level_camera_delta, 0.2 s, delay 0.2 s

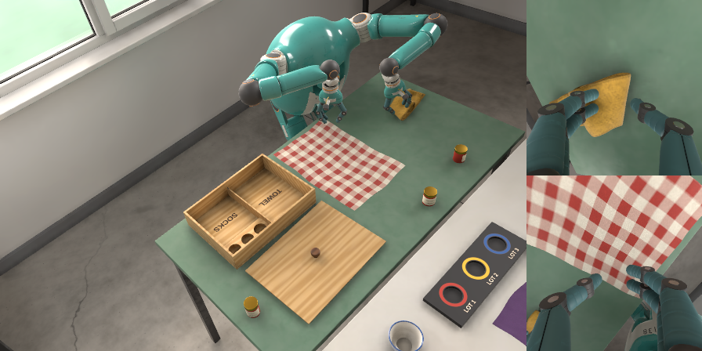R 112 1245 1456, 0 100 0, -96 0 29, 34, tips 0 -26 145, 12 25 147, -12 25 147. L 406 1319 1575, 25 96 11, -88 28 -39, 44, tips 0 31 146, 12 -30 147, -12 -30 147. Base. Camera 1368, -10 72 68, 99 13 0

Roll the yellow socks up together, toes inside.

R500500500500500500499t500500500i500500500m500500500 L502525500500500500497t500497499i500503499m500502499
